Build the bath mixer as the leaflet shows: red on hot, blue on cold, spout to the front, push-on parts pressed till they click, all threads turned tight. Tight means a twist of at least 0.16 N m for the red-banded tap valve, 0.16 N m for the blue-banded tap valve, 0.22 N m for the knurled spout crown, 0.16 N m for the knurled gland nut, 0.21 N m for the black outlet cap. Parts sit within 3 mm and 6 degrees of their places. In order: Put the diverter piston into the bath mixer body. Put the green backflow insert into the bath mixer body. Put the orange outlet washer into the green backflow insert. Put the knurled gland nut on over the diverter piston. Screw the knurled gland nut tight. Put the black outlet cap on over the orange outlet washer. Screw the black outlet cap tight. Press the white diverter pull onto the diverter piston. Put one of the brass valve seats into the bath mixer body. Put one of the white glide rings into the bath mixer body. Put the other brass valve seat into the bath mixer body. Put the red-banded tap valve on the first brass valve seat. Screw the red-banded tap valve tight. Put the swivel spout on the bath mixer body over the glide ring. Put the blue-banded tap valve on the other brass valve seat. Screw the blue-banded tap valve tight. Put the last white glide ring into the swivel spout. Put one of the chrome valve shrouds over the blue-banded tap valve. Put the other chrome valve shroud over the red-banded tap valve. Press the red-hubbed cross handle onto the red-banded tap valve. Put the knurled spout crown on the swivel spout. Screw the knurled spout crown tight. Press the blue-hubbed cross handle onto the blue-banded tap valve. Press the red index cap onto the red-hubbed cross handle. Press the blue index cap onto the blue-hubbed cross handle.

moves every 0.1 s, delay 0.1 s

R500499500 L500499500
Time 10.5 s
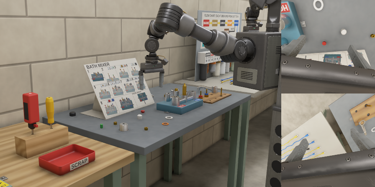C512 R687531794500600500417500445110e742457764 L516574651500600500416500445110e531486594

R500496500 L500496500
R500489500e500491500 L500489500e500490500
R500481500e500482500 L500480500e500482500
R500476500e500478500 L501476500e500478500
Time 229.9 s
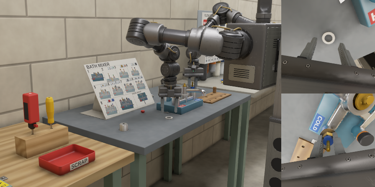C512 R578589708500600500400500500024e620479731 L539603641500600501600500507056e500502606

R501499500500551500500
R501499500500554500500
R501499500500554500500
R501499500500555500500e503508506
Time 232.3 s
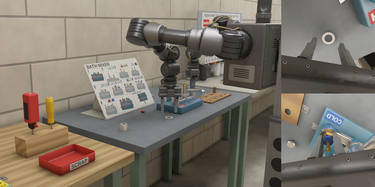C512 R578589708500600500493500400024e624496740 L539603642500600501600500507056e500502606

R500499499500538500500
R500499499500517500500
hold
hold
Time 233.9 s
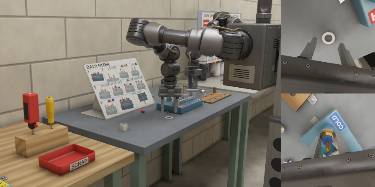C512 R578589708500600500562500421038e623490737 L539603641500600501600500507056e500502606

R500499500500447500500e498490495
R500499500500447500500
R500498500500447500500
R500498500500446500500
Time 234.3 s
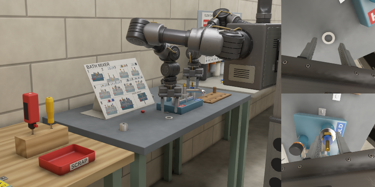C512 R578589707500600500598500480038e622487736 L539603641500600501600500507056e500502606

R500499500500447500500e498490494
R500499500500446500500
R500499500500446500500
R500499500500446500500e497490492
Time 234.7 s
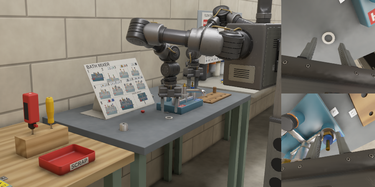C512 R578589708500600500583500556038e621483734 L539603641500600501600500507056e500502606

R500499500500446500500e499496497
R500498500500446500500
R500499500500447500500
R500499500500447500500e500502501
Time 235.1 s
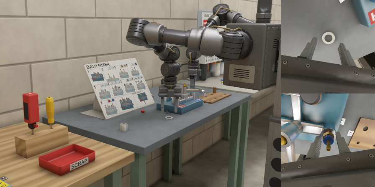C512 R578589708500600500516500599038e621481732 L539603641500600501600500507056e500502606

R501499500500447499500
R501499500500447499500e499500499
R500498500500446500500e501503502
R500499500500446500500
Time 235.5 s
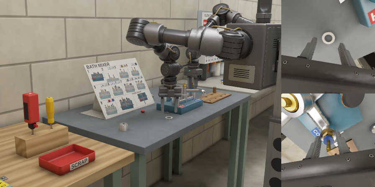C512 R578589708500600500440500580038e620480732 L539603641500600501600500507056e500502606

R500499500500447500500
R500499500500446500500e500501501
R500499499500453500500
R500499500500473500500
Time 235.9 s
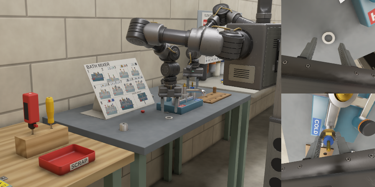C512 R578589707500600500401500513038e621481732 L539603641500600501600500507056e500502606

hold
hold
R500499500500500500478
hold
R501499500
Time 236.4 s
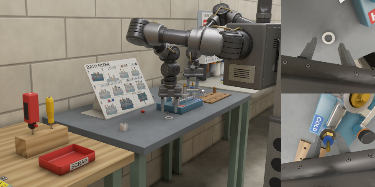C512 R578589708500600500400500498038e621480732 L539603641500600501600500507056e500502606

hold
hold
hold
R501499500500507500500
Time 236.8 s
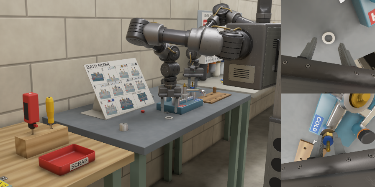C512 R578589708500600500400500498024e621480732 L539603641500600501600500507056e500502606

R501499500500527500500
R501499500500545500500
R501499500500552500500
R501499500500553500500
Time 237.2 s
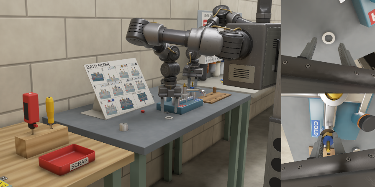C512 R578589708500600501410500543024e621482733 L539603641500600501600500507056e500502606

R501499500500553500500
R501499500500553500500e502508505
R501499500500553500500
R502499499500554501500
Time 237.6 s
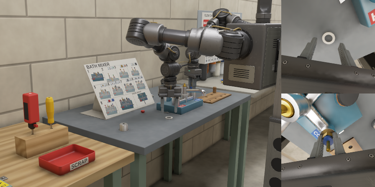C512 R578589708500600500468500595024e622487736 L539603641500600501600500507056e500502606

R502499499500553501500
R502499499500553500500e501507503
R502499499500554500500
R502499499500553500500
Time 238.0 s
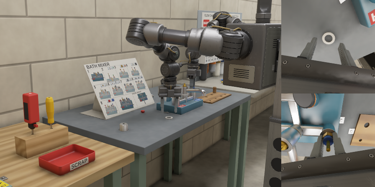C512 R578589708500600500545500589024e623490738 L539603642500600501600500507056e500502606

R502499499500553500500
R501499498500553500500e501507503
R501499498500553500500
R501499498500553500500e500503501
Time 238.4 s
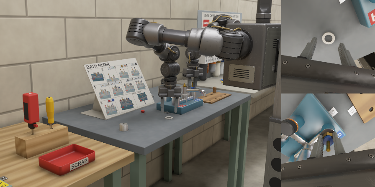C512 R578589708500600500596500530024e624494739 L539603642500600501600500507056e500502606

R501499498500553500500e499496498
R501499498501553500500
R501499498501553500500e500504501
R501499498500553500500e499498499
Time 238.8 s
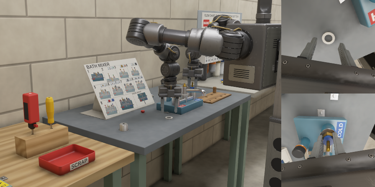C512 R578589708500600500588500452024e624495740 L539603642500600501600500507056e500502606

R500499498500553500500
R500499498500553500500e500503501
R500499498500554501500e500501500
R500499499500553501490e500497499
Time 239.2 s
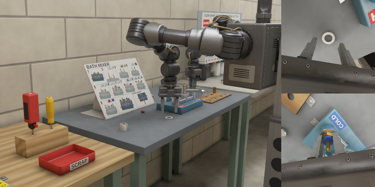C512 R578589708500600500527500404024e624496740 L539603641500600501600500507056e500502606

R500499499500553500500
R500499499500546500500e500505501
R500499499501527500500
hold
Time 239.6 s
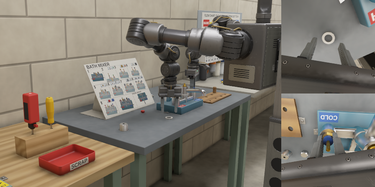C512 R578589708500600500458500409024e624496740 L539603641500600501600500507056e500502606

hold
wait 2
R500499499500500500514
hold
hold
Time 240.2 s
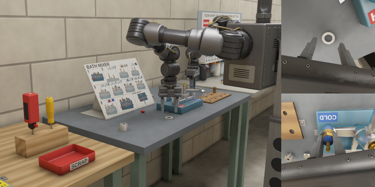C512 R578589708500600500455500411027e624496740 L539603641500600501600500507056e500502606

hold
R500498501500493500500
R500498501500473500500
R500499500500455500500e499491497
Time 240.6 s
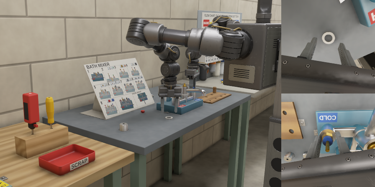C512 R578589708500600500464500407038e624496740 L539603641500600501600500507056e500502606

R500499500500448500500
R500499500500446500500
R500499500500446500500
R501499500500446500500e498490495
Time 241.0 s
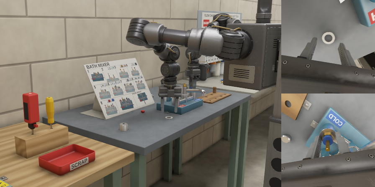C512 R578589708500600500530500405038e623493739 L539603641500600501600500507056e500502606

R501499500500446500500
R500498499500447500500
R500498499500447500500e498490495
R500499501500447500500
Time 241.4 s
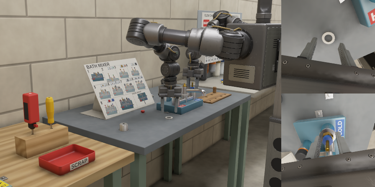C512 R578589707500600500590500456038e622489737 L539603641500600501600500507056e500502606

R500499501500447500500
R500499500500446500500e498490494
R500499500500446500500
R500498499500446500500
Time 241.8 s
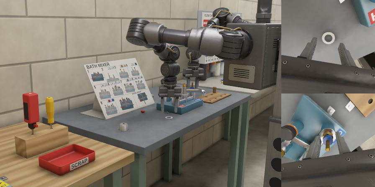C512 R578589708500600500590500543038e621484734 L539603641500600501600500507056e500502606

R500498500500447500500e498490493
R500499500500447500500
R500499500500446500500e500500500
R500498500500446500500
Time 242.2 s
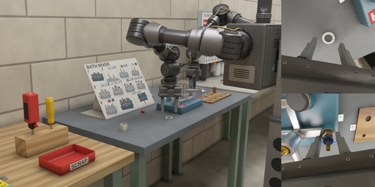C512 R578589708500600500541500591038e621481732 L539603641500600501600500507056e500502606

R500499500500447500500
R501499500500446499500e500502501
R500499500500446499500
R500499500500447500500e500500500
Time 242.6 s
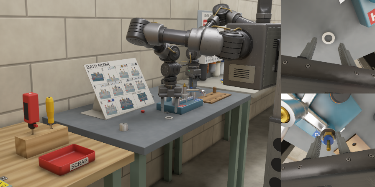C512 R578589707500600500462500592038e621481732 L539603641500600501600500507056e500502606

R500499500500447500500e501500501
R500499500500447500500
R500499500500446500500e500498499
R500498500500453500500e501502502
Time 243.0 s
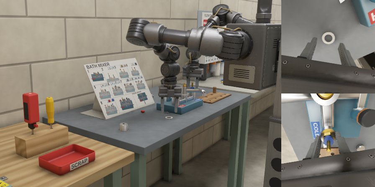C512 R578589708500600500407500537038e621481732 L539603641500600501600500507056e500502606

R501499500500474500500
R501499500500491500500
R500499500
R500499500500500500478
